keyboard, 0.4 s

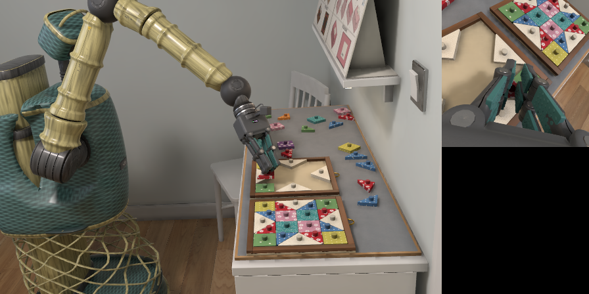R 80 555 1236, 32 73 -60, -88 0 -47, 11. Base. Camera 629, -3 37 93, 100 9 0

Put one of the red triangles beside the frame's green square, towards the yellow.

> f12 q1 x11
